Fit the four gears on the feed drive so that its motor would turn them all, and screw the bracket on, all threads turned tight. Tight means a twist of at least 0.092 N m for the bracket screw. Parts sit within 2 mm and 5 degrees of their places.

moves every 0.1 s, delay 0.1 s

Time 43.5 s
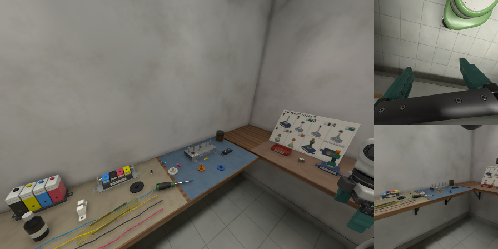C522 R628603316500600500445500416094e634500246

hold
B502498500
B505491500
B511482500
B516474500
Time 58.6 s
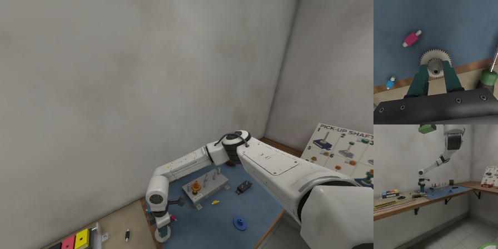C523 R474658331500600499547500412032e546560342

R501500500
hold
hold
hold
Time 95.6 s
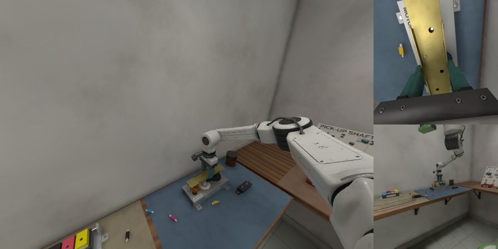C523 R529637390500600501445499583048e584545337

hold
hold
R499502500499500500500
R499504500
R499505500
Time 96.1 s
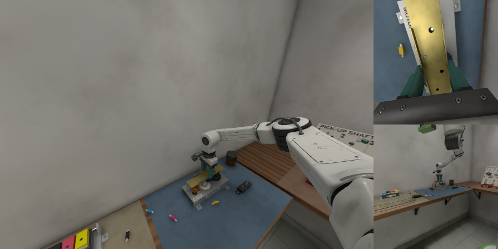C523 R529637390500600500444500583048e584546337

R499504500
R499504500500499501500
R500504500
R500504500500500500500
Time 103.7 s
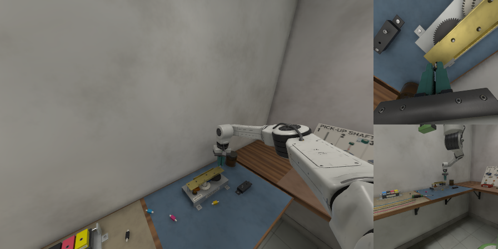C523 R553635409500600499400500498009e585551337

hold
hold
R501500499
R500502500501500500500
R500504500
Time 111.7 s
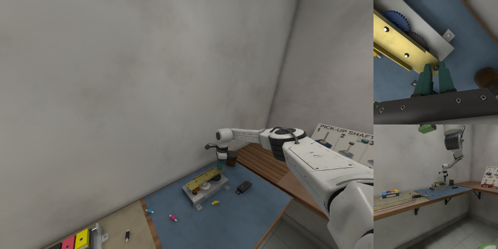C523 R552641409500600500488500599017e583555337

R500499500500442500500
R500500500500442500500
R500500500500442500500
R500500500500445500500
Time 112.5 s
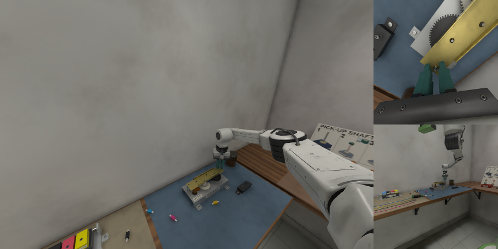C523 R552641409500600500400500502017e583556337

hold
hold
R500500500501500500483
hold
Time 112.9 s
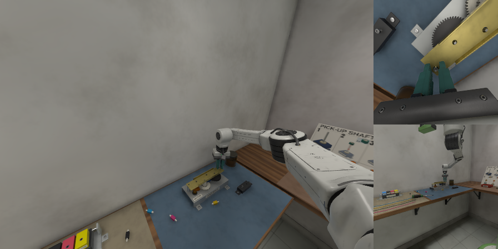C523 R552641409500600500400500497017e583556337

hold
hold
hold
hold
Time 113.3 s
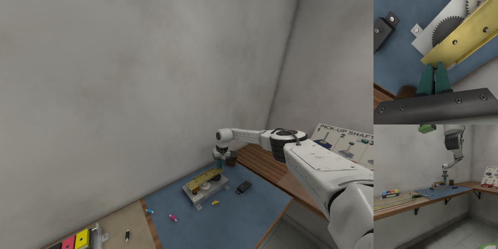C523 R552641409500600501400500497009e584556336

R500499499500503500500
R500499500499519500500
R500499500499536500500
R500499500500548500500
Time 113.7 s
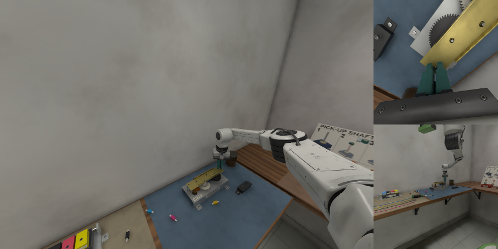C523 R552641409500600500403500523009e583556337

R500499499500554500500
R500499500500557500500
R500500500500558500500
R500500500500558500500e499496500
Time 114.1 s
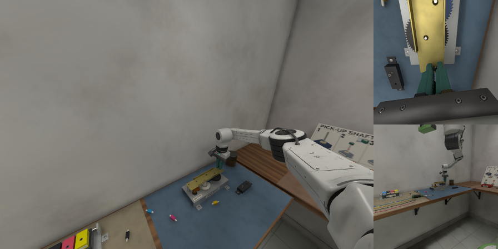C523 R552641409500600500440500580009e583555337

R500500500500558500500
R500500500500558500500
R500500500500558500500
R500500500500558500500
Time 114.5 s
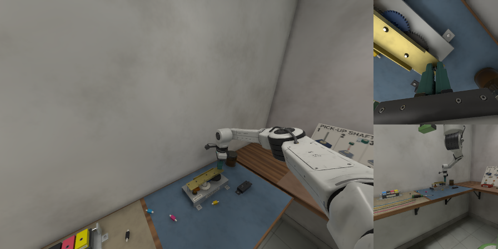C523 R552641409500600500529500596009e583554337

R500500500501558500500
R500500500501558500500
R500500500500558500500
R500500500500558500500
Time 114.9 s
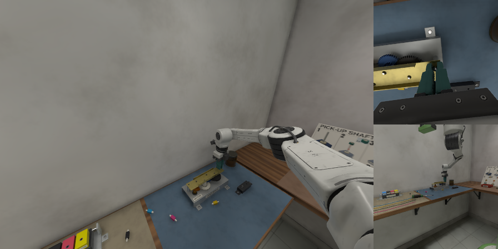C523 R552641409500600500586500551009e583553337

R500500500501558500500
R500500500501558500500
R500500500500558500500
R500500500500558500500
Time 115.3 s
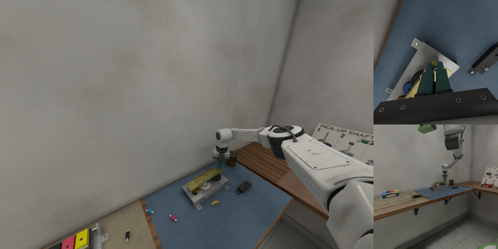C523 R552641409500600500596500471009e582553337

R500500500500558500500
R500500500500557500500
R500500500501557500500e500494500
R500500500501558500500
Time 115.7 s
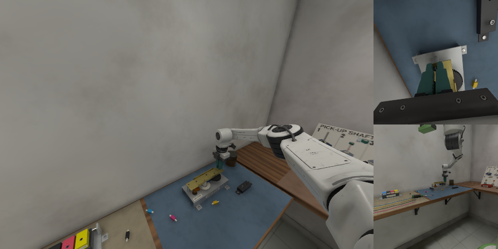C523 R552641409500600500543500410009e582552338

R500500500500558500500
R500500500500558500500
R500500500500557500500
R500500500500553500500
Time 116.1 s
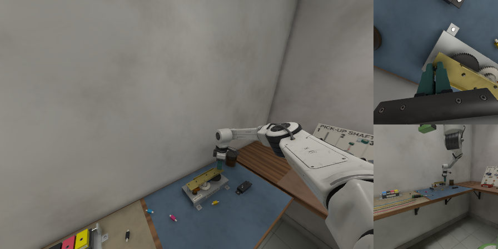C523 R552641409500600500462500407009e581550338

R500500500500545500500
R500500500500528500500
hold
hold
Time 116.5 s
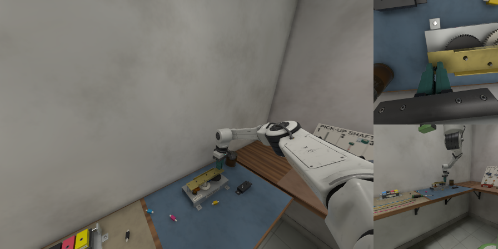C523 R552641409500600500420500439009e581549338

hold
R500500500500500500510
R500500500500500500508
hold
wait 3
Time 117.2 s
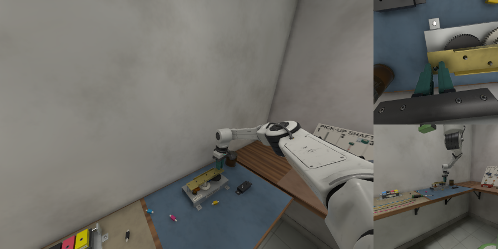C523 R552641409500600500420500440017e581550338

R501499499500490500500
R501499499500473500500
R500499500500458500500
R499500500500448500500
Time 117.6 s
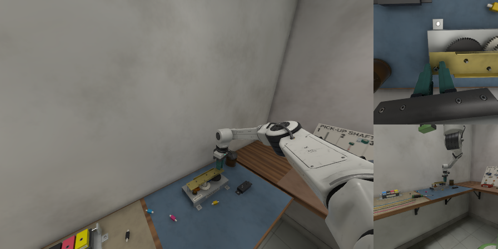C523 R553641409500600500438500422017e581550338

R500500500500444500500
R500499500500442500500
R500499500501442500500
R500500500501442500500
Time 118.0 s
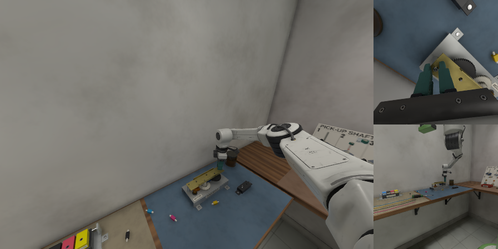C523 R552641409500600500514500401017e582551338

R500500500500442500500
R500499500500442499500
R500499499500442500500
R500499499500442500500
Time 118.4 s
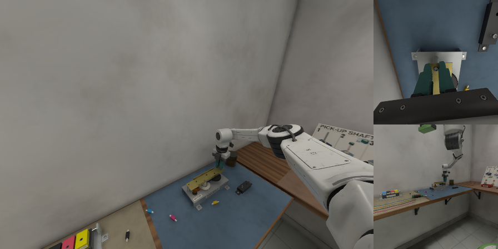C523 R552641409500600500576500435017e582552338

R501500500500442500500
R500500500500442500500
R500500500500443500500
R500500500500443500500
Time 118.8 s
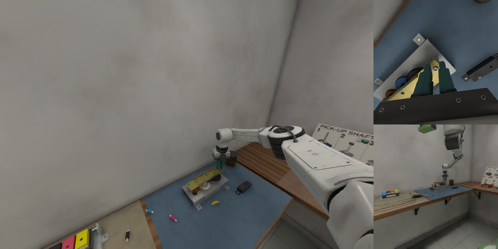C523 R552641409500600500599500513017e583553337

R500499500500442500500
R500499500500442500500
R500500500500442500500
R500500500500442500500
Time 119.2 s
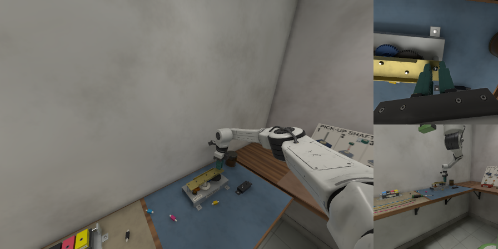C523 R552641409500600500557500582017e583554337

R500500500501442500500
R500499500501442500500
R500500499500442500500
R500500500500442499500
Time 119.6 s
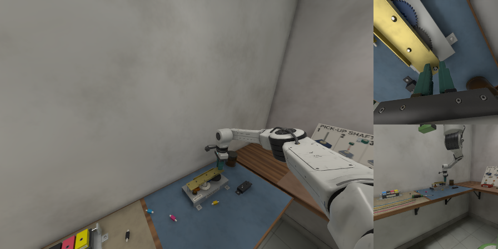C523 R552641409500600501467499595017e583555337

R500500500500442499500
R500499500500442500500
R500499500500445500500
R500500500500450500500
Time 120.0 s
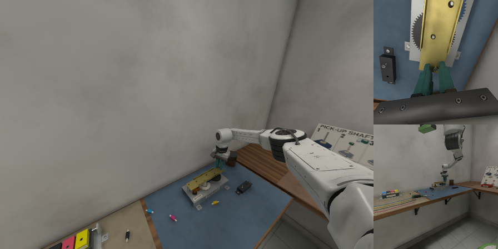C523 R552641409500600501408500540017e583556337

R500500499500463500500
R500500499500482500500
hold
hold
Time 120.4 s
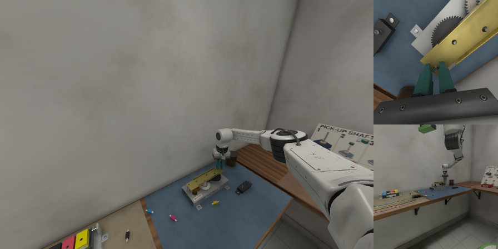C523 R552641409500600501400500498017e584556336

R500500500500500500483
hold
hold
R500499500
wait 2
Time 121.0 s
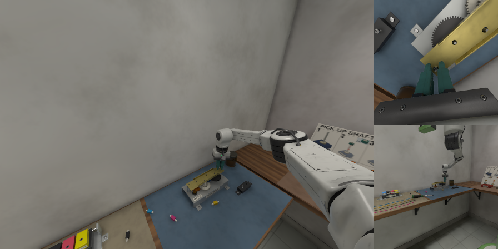C523 R552641409500600501400500498010e584556336

R500499500500503500500
R500499500500518500500
R500499500500535500500
R500499500500548500500
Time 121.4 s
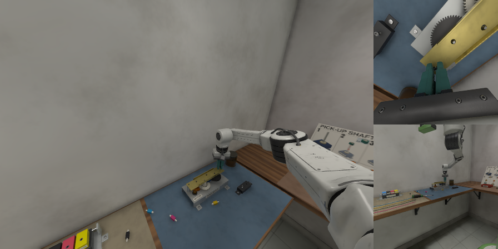C523 R552641409500600501401500515009e584556337

R500499500500555500500
R500499500500557500500
R500499500500558500500
R500499500500558501500
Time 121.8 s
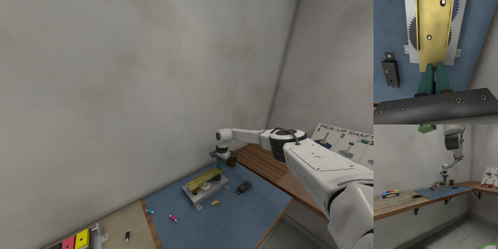C523 R552641409500600501432500573009e583555337

R500499500500558501500
R500499500500558501500
R500499500500558501500
R500499500500558501500e499496502
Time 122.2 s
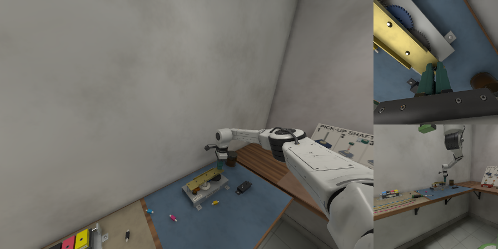C523 R552641409500600500509500600009e583555337

R500499500500558500500
R500499500500558500500
R500499500500558500500
R500499500500558501500
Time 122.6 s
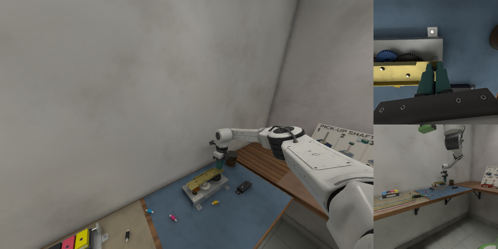C523 R552641409500600500580500560009e582553337

R500499500500558501500
R500499500500558500500
R500499500500558500500
R500499500501558500500
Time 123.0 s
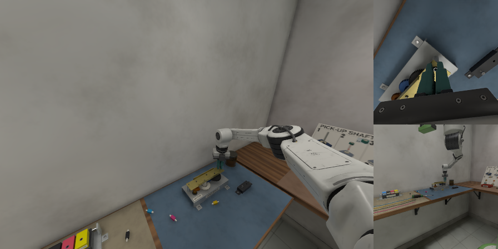C523 R552641409500600500596500471009e582552338

R500499500501558500500
R500499500500557500500
R500499500500557500500
R500499500501558500500
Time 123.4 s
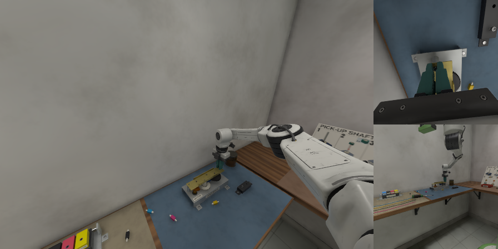C523 R552641409500600500552500415009e582552338

R500499500501558500500
R500499500501558500500
R500499500501557500500
R500499500501553500500
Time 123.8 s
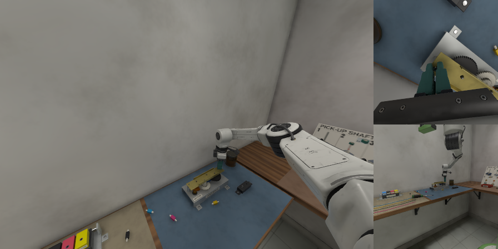C523 R552641409500600500462500407009e581550338

R500499500501545500500
R500499500501528500500
hold
hold
